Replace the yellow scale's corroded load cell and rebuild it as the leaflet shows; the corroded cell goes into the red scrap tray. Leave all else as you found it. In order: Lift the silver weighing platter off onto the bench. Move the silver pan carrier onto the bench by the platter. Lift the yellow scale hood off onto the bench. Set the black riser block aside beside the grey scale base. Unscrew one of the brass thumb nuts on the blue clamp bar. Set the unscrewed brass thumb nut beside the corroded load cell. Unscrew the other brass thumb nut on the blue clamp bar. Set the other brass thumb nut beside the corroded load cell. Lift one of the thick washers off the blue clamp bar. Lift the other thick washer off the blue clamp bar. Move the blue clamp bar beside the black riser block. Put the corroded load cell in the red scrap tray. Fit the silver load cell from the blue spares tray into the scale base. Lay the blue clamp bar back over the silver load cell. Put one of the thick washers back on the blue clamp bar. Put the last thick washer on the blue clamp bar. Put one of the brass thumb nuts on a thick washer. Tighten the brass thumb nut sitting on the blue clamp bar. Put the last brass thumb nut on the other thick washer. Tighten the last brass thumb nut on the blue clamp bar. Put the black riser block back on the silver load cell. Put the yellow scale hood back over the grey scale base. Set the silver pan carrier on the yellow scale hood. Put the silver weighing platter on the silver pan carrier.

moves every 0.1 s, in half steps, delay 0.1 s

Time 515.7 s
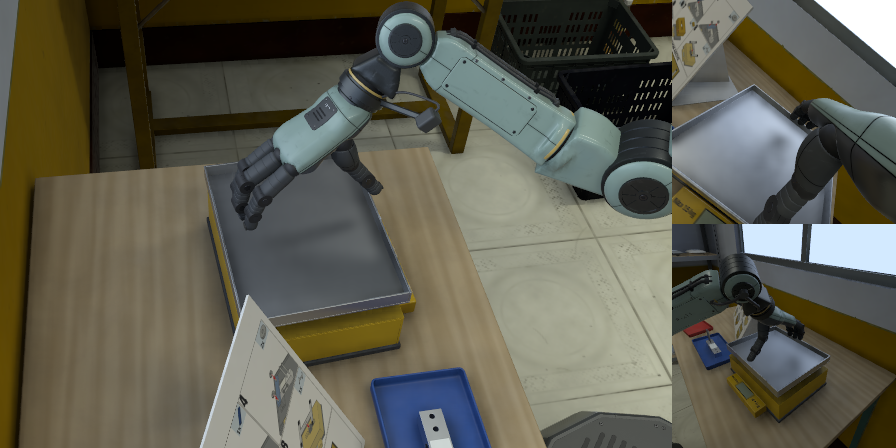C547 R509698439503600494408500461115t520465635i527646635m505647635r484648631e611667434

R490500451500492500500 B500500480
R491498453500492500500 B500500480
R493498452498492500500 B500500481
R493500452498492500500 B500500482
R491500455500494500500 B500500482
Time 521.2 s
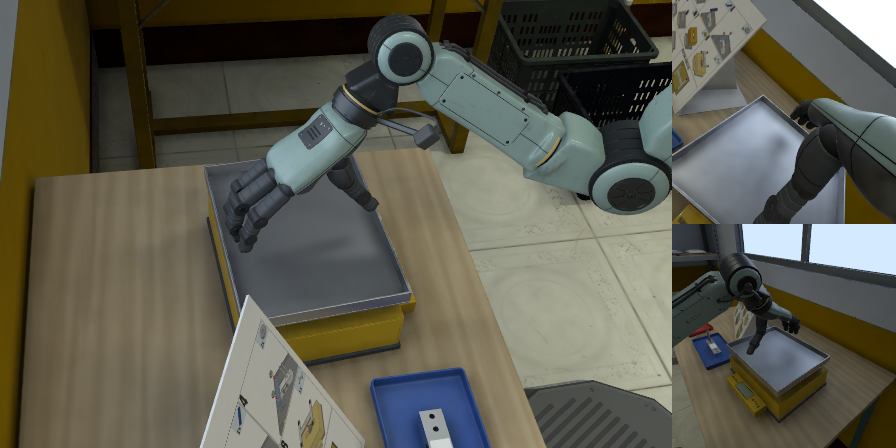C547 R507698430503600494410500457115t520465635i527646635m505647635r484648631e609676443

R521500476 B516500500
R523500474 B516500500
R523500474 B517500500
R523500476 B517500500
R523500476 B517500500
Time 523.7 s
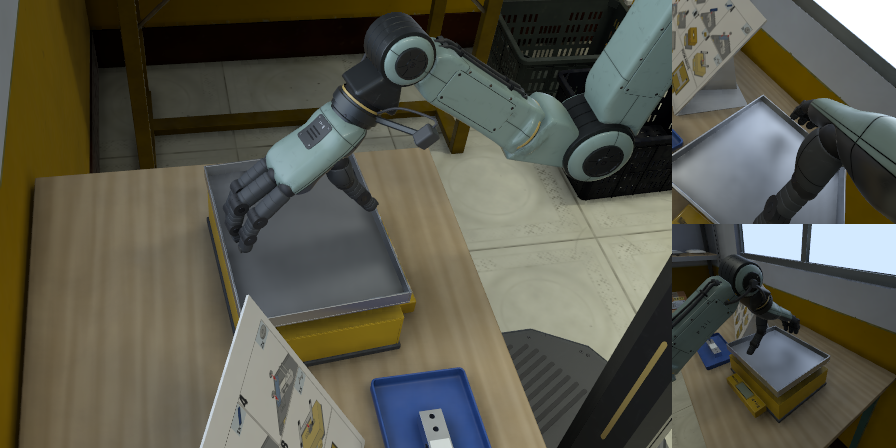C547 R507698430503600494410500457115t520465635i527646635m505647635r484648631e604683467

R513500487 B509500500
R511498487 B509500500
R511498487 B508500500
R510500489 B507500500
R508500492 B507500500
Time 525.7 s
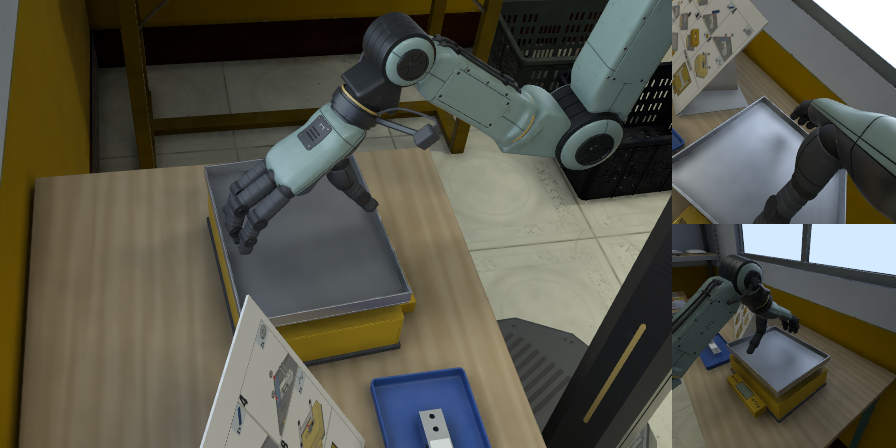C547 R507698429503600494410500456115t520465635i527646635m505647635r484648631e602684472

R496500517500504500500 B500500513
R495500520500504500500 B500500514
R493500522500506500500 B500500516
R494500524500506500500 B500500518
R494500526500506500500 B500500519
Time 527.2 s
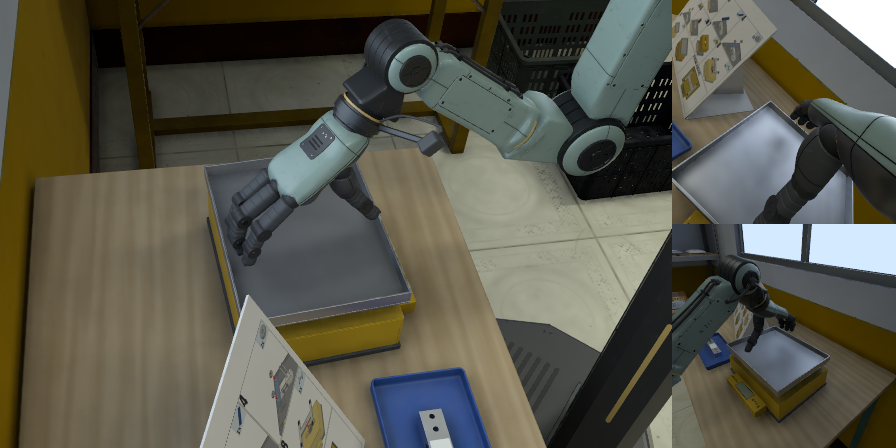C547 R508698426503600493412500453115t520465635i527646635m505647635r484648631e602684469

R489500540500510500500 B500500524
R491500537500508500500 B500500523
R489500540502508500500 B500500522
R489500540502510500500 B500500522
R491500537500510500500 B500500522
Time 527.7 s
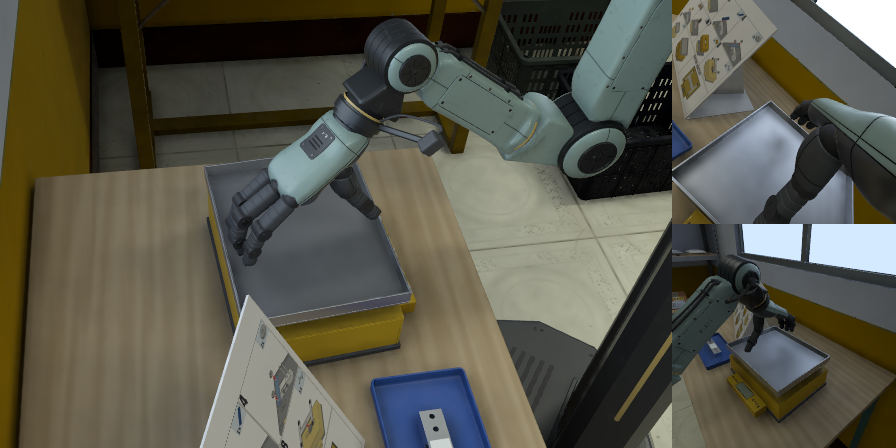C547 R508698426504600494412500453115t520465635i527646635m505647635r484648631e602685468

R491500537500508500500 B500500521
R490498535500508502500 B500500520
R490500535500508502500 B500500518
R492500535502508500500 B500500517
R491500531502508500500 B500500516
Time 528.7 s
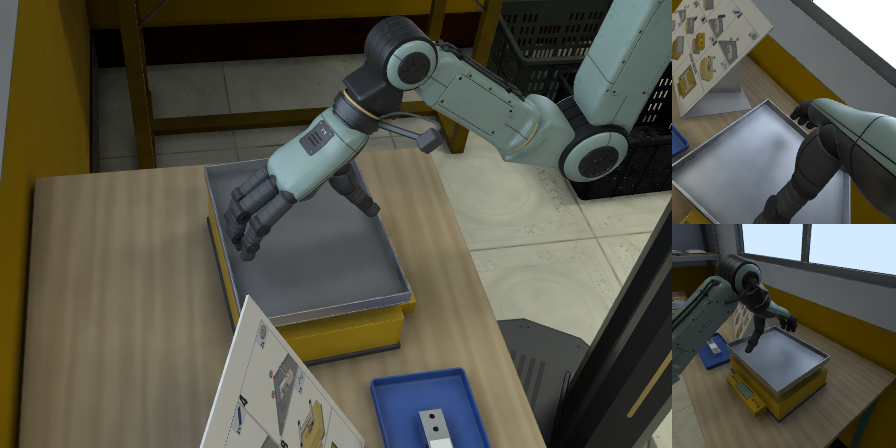C547 R508698428503600494411500455115t520465635i527646635m505647635r484648631e603685467

R496500517500504500500 B500500507
R496500515 B500500505
R497500513500502500500 B500500504
R498500509500502500500
R498500507
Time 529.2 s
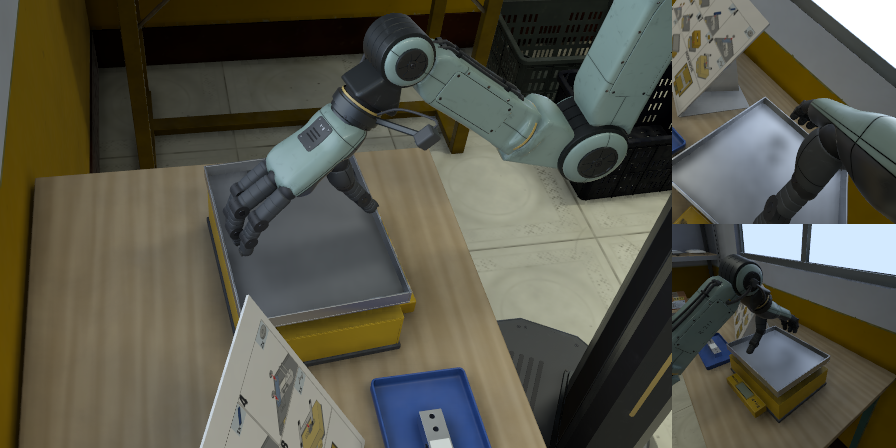C547 R507698429503600493410500455115t520465635i527646635m505647635r484648631e603685466

R498500507500502500500
R499500506
hold
R500500500
hold
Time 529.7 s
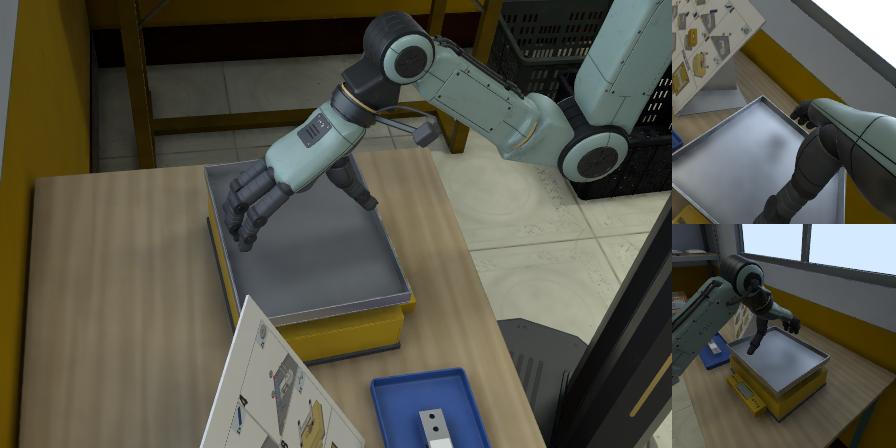C547 R507698430503600493410500456115t520465635i527646635m505647635r484648631e603685467

hold
R500498500
Re494510499
Re487520497
Re483526496
Re483526496
R500500500e485520497
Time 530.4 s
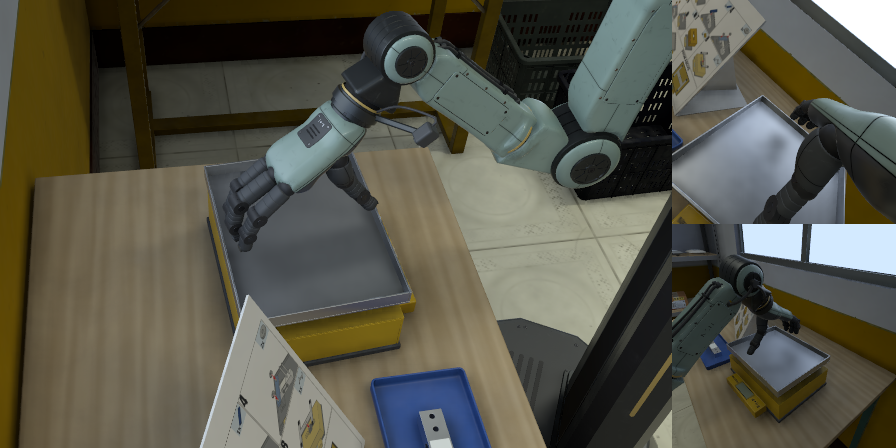C547 R507698431503600493410500457115t520465635i527646635m505647635r484648631e600690466

Re491512498
hold
hold
hold
hold
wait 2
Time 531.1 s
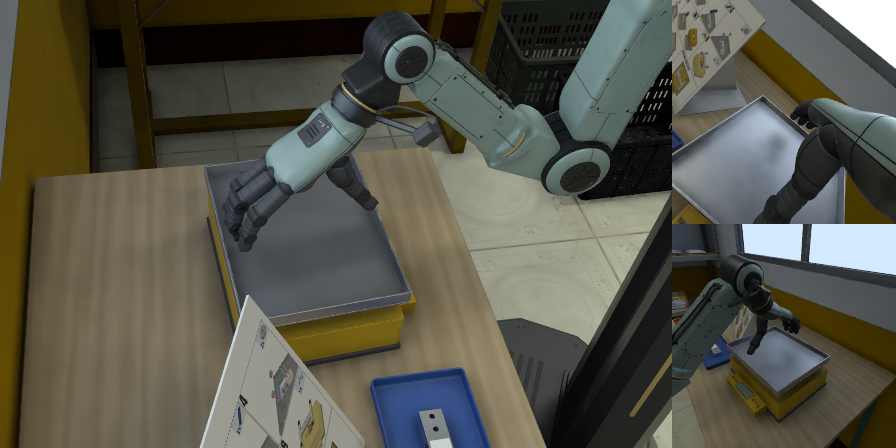C547 R507698431503600493410500456115t520465635i527646635m505647635r484648631e599691466

hold
R500522502
R500542502
R500542502
R500530500t500498498i500503498m500502498r500502498
R500518500t500496495i500506494m500506495r500505495
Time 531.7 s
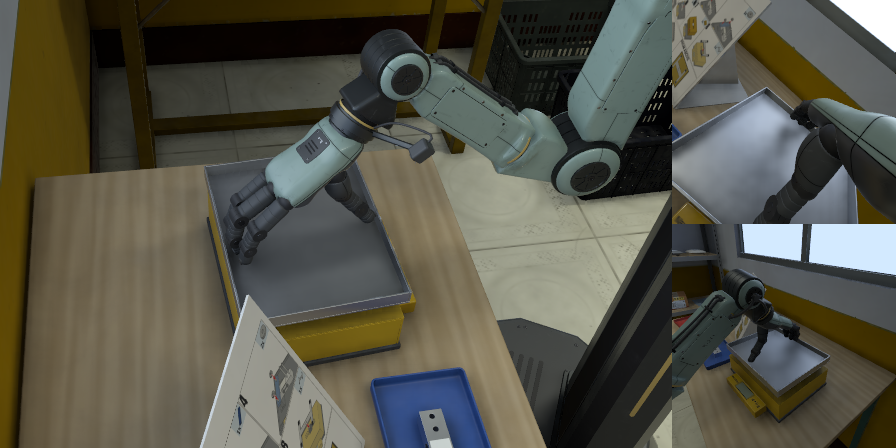C547 R507706431503600493410500456115t519464634i527646634m505647635r484648631e604692467

R500510500t500492491i500509491m500509492r500508492
R500506500
R500504500t500493494i500504497r500507494
R500506500t501493494r499508494
R500508500t502492493m500503498r499509494
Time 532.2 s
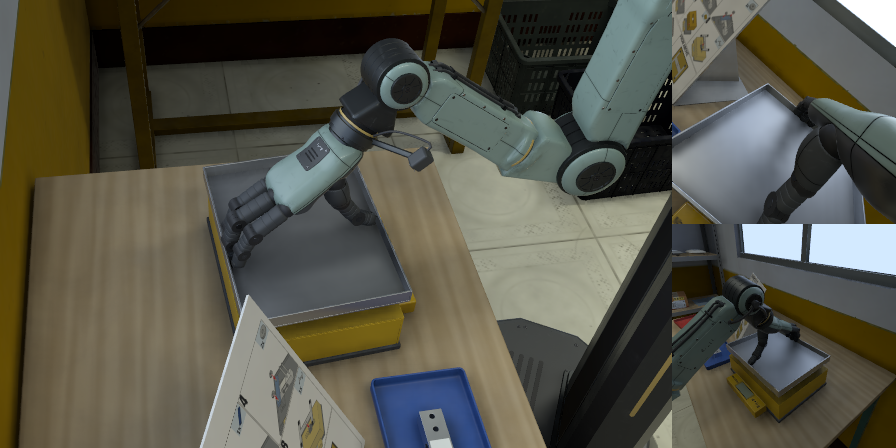C547 R507708431503600493410500457115t518461630i527656626m506653628r485651626e605692467

Rt502491492m500504498r498510493
Rt502490492r498511493
Rt503489491m499505498r498512492
Rt503488490r497513491
Rt504487489m499506497r497514490
Rt504486488r497515490
R500504500t504485488r497516489
R500494500t505484487m499507497r496517488
R500482500t505483486r496518487
R498462500t506481484m499507497r496518486
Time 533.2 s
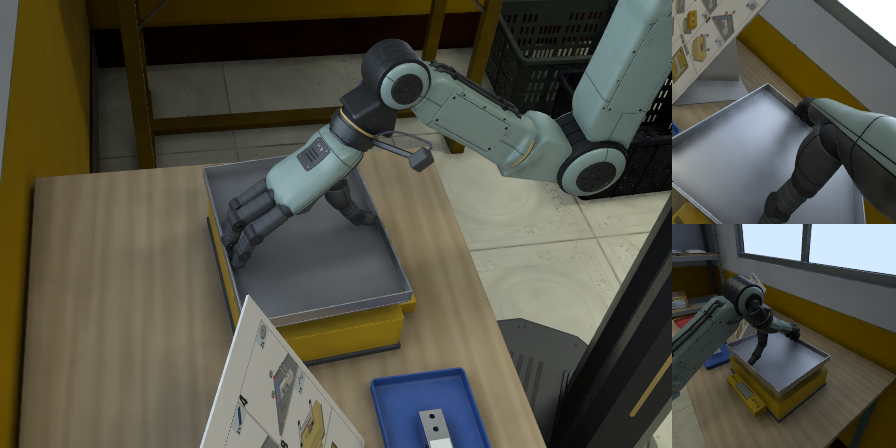C547 R507708431503600494410500457115t518463631i527656626m505654627r484652625e604692467

R498446500t506480482r496518486
R491452498t506479480r496519485
R478464495t506478478m500507496r496519484
R457472492t506477477r496520483
R435476487502502500500t506476475r496521483
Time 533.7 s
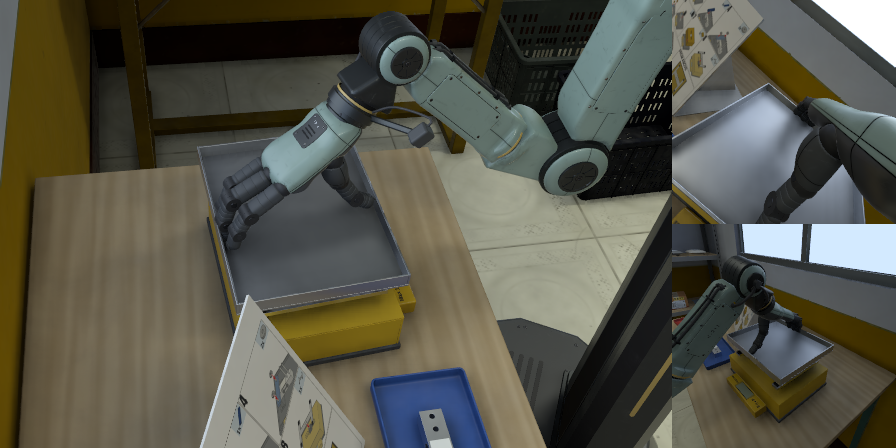C547 R504697430503600493410500456115t518463631i527656626m505655627r484652625e593690465

R417482479500504500500t506475475r496522482
R405490472500504502500t507475473r496523481
R403500466t509474472m500509495r496524480
R408508459500504502500t509473471r495524479
R415514448t511473471r495525478
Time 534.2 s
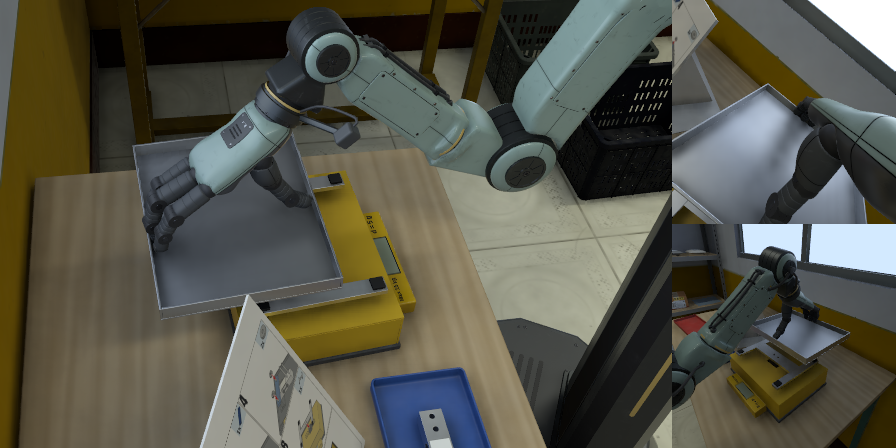C547 R479696423504600494409501459115t516462630i527656626m505654628r484652625e571683459

R422522441501504504500t511473470
R429530435t512473469m500510495r495526477
R435538434499504504500r495527476
R443548434499504504500t513472468m500510494r494528475
R451558436t514472468r494528474
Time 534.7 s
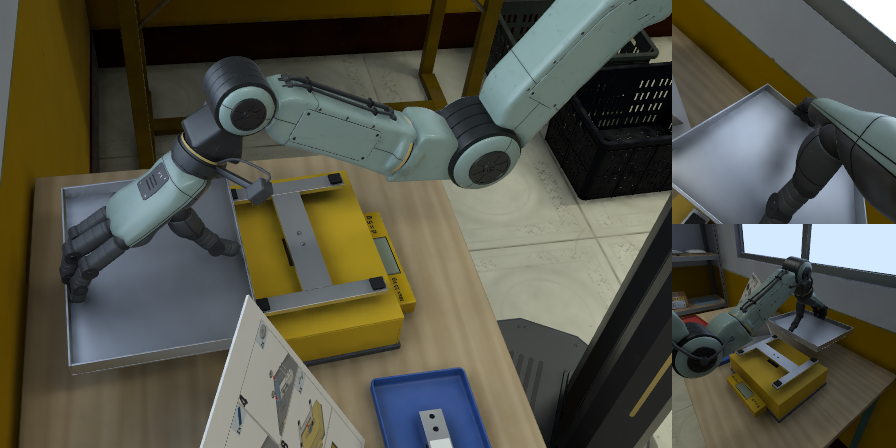C547 R458705406505600494408502462115t516462630i527656626m505654628r485652625e558675450

R464566445499502504500t515472468m500511494
R475570455t515472467r494529473
R488570466t516472467m499511494r494529472
R496564474499502506500t515472466r493530472
R501552485m499512493r493530471
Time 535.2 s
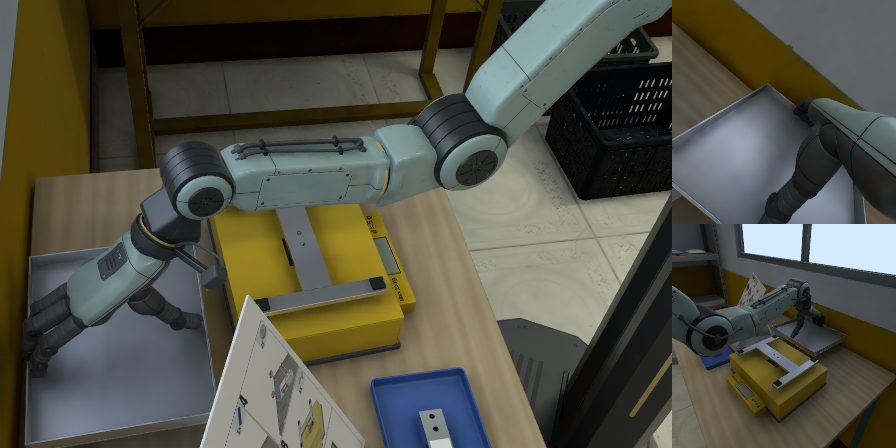C547 R450724392504600494407502463115t517462630i527656626m505654627r485652625e554671444

R503536495t515471466
R502522501500500502500
R502514501
Rm499513493
R502506501r492530471
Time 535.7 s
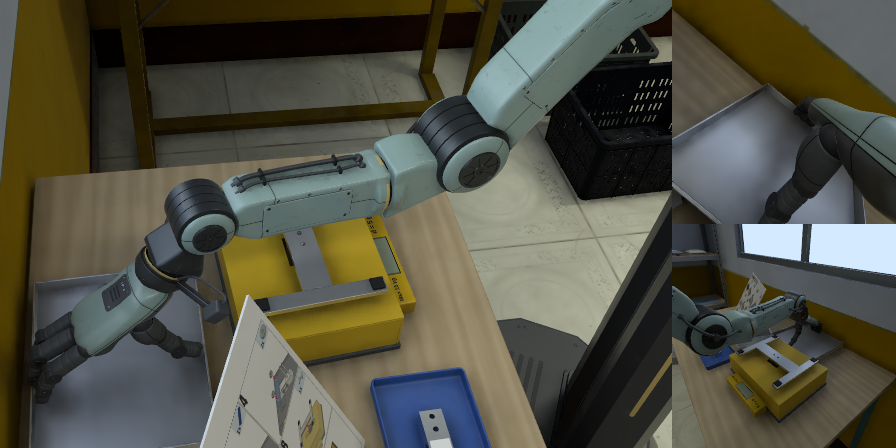C547 R450732391503600493407500463115t517462630i527655626m505654627r485652625e554671444

Rm499513492
hold
Rt510486488i500497502m499506498r496517488
R502504501t505496498i500494505m500498503r498503501
R502502501t503499500i500494505m500497504r499500503
R502502500t502500501i500496504m500495505r499498503
R502498500t501505503i500498501m500498500
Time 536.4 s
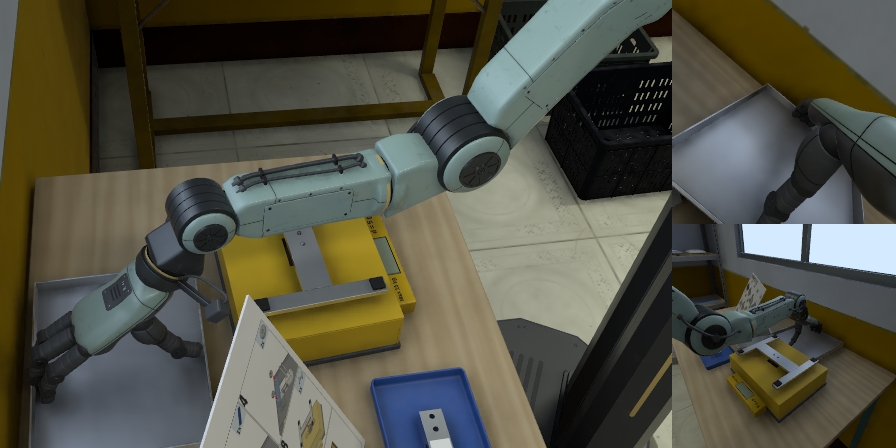C547 R450732391503600494407500463115t519463631i527649631m505652631r484651628e554671444

R502486500t501517510i500491504m500495501
R500472502t501525513i500486506m500493502
R500472502t500495497i500502500m500500502
R500476500
R500486500
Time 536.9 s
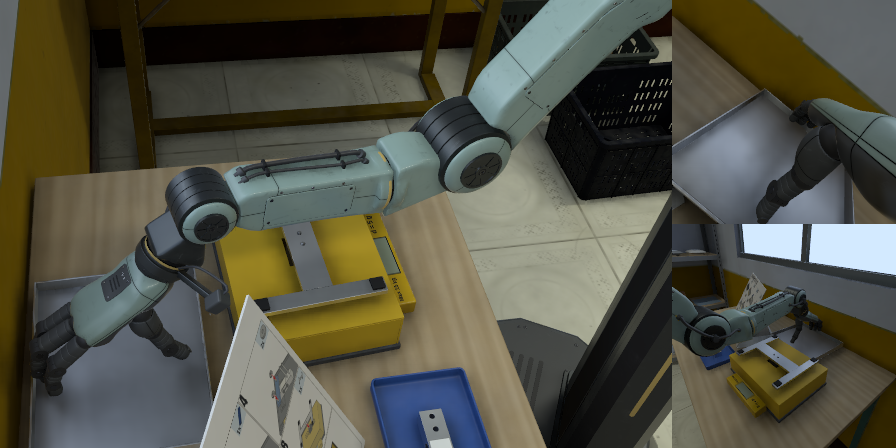C547 R451726391502600493407500463115t519469635i527646634m505649633r484650629e555671444

hold
R500500500
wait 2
Rt500502502i501497503m500499501r500498501
Rt501508508i502490509m501493506r499477507
Rt502515512i503484513m502485512r500424498
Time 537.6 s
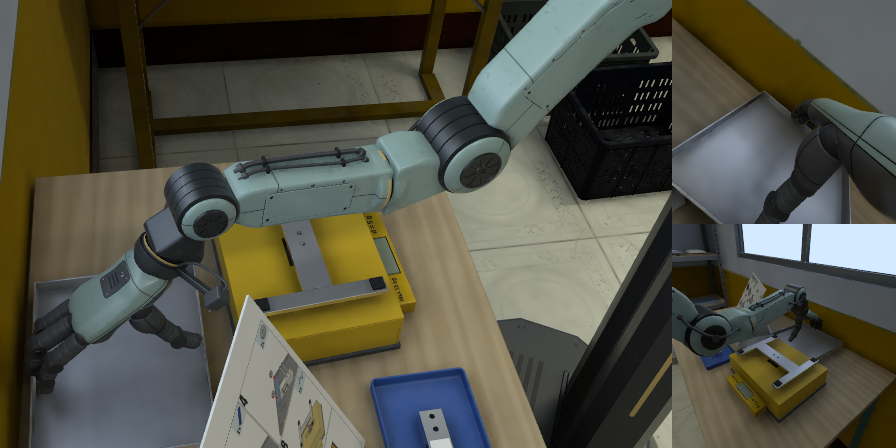C547 R451725391503600494407500463115t519465633i528647634m505649634r484648630e555671444

Rt501519512i503482512m503483513r502410469
Rt500516508i501484508m502483510r503432448
Rt500509504i500491504r503472458
Rt499504502
Rm500498501r501499492
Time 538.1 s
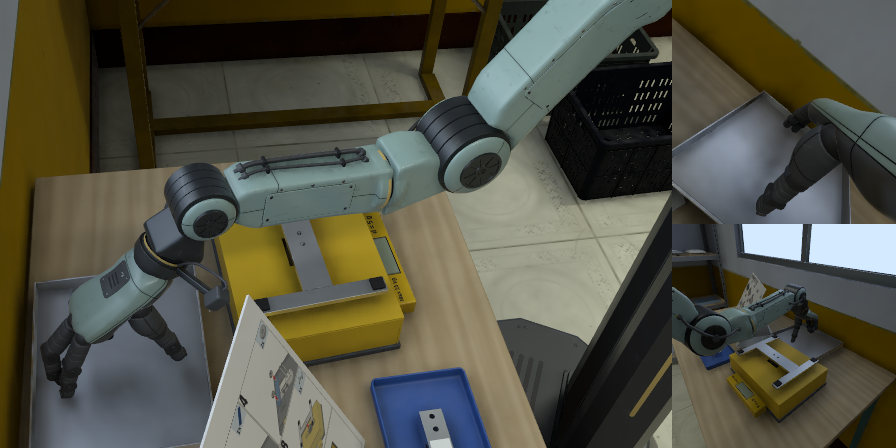C547 R451725391503600494407500463115t520486647i530625649m508627649r486550586e555671444

Rr500499494
hold
hold
hold
hold
R503482505t500504501i500494501m500497500
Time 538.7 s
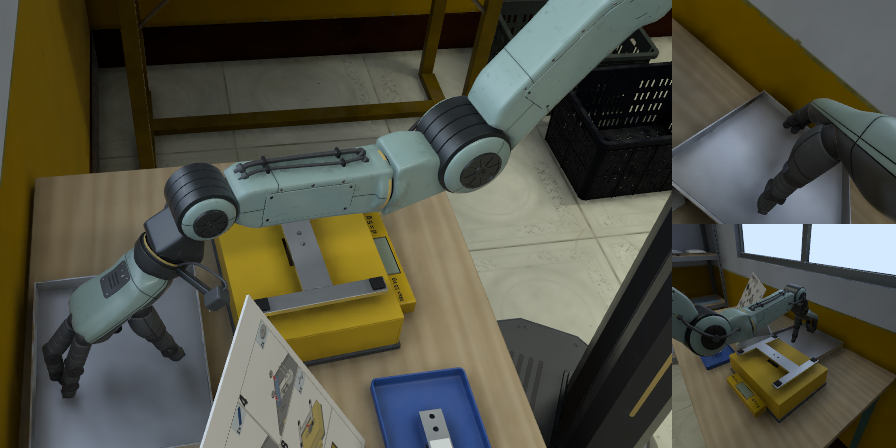C547 R451725391503600494407500463115t519487647i530625649m508625650r486548579e555671444

R507462513t500508501i500491501m500493500
R518452533500502500500t500511501i500489500m500490500
R529452551502502500500t500510501i500490500m500489500
R541456552502502500500i500490500m500489500
R552456543502502500500t500504499i500490500m500489500
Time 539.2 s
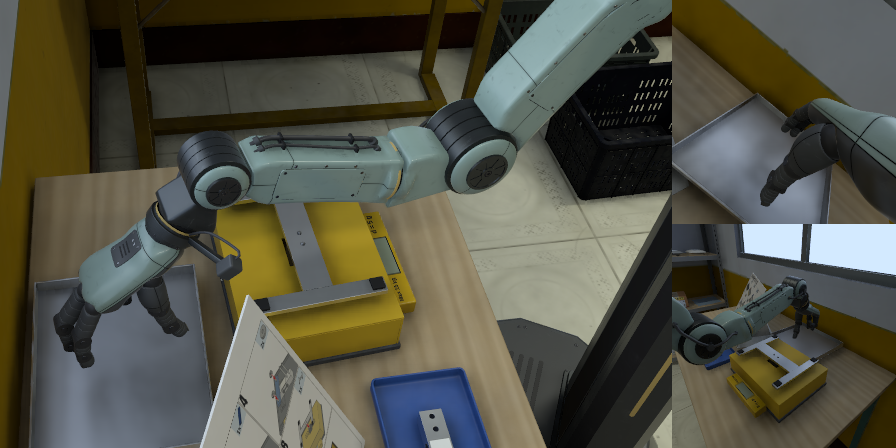C547 R456715399502600494407499464092t519500651i530611650m508613650r486548579e561676449

R566458542504504499500t500503498i500489500m500489500
R577458545504504499500t500506499i500489500m500489500
R582460550504504499500t500508500i500489500m500489500
R583464554t500510500i500495500m500489500
R583470556503504497500t500511500i500495500m500495500
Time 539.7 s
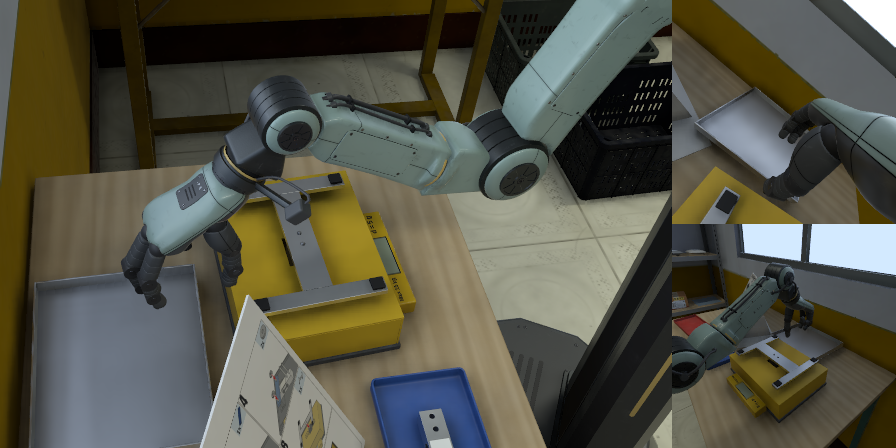C547 R475703412500600496405498468067t519509649i530593650m508596650r486548579e577685456

R582476560503504497500t500510500m500496500
R581484563503504497500t500499500i500499500m500499500
R579492563503504497500t501510499i500493499m500492499r500500499
R571502557504504499500t500501500i501499500m500499500r500500501
R561514547504502499500t500505500r500500501
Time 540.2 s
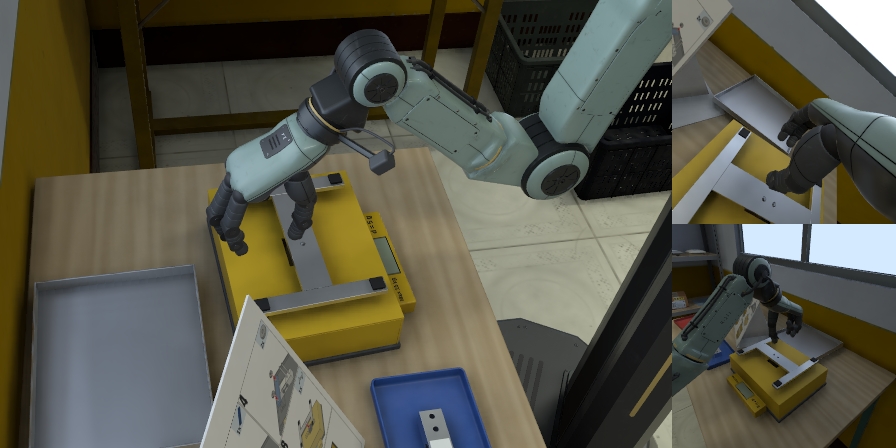C547 R498698429499600498404499472048t520520649i530588650m508587649r486548579e595691464

R541524531503502497500
R519528518i500501500
R506520507
hold
hold
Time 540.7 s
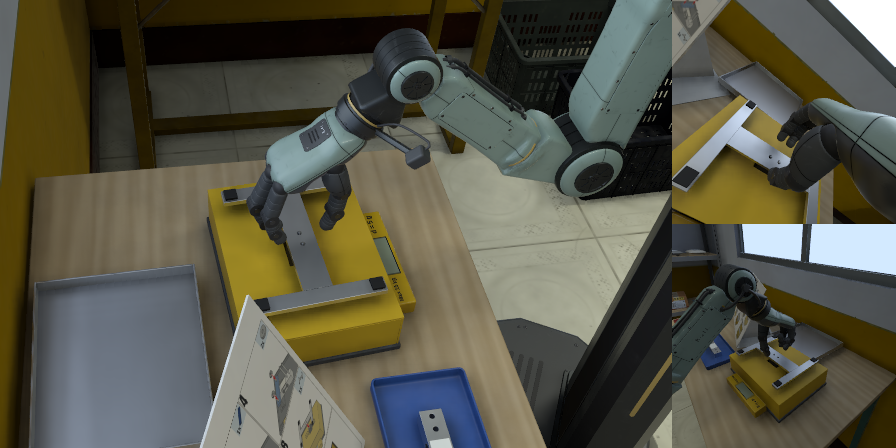C547 R505703435500600500404500473048t520522649i531589650m508590650r486548580e604692466

hold
hold
R500516500500498500500
R500532500500496500500t500502500i500498500m500499500
R500532500t500506500i500495500m500495500
R500522500t500509500i500491500m500492500
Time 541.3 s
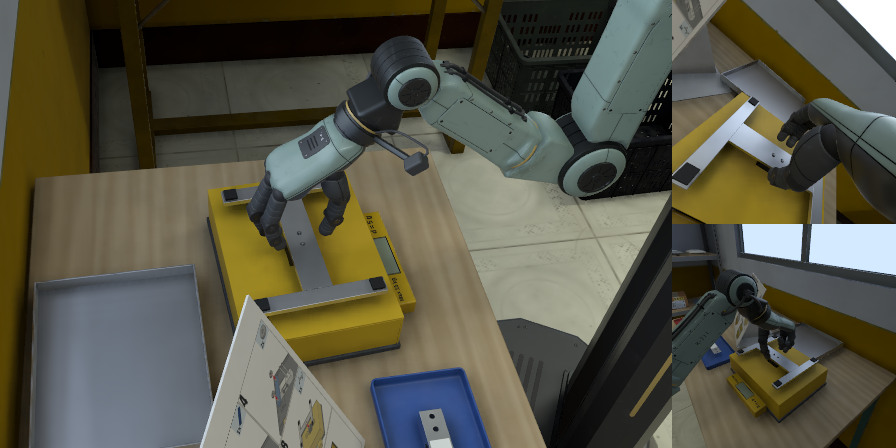C547 R505707435500600500404500471046t520523649i531588650m508589650r486548580e606692467

R502512500500500502500t500511500i500490500m500490500
Rt500499500i500498500m500495500
Rt500507498i499497499m500498499r500500499
Rt502522494i498490497m500492496r500500497
Rt503536488i498483495m499486494r500500496
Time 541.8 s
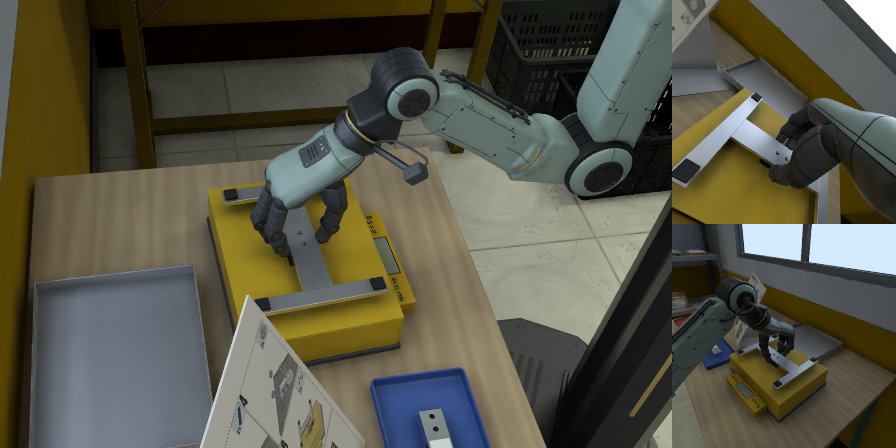C547 R505709435499600500404500471036t520528649i531583650m508583650r486548580e607692467

Rt504538487i498481495m499483494
Rm499483494r500500496
Ri498480494
Rr500500497
Rr500501497
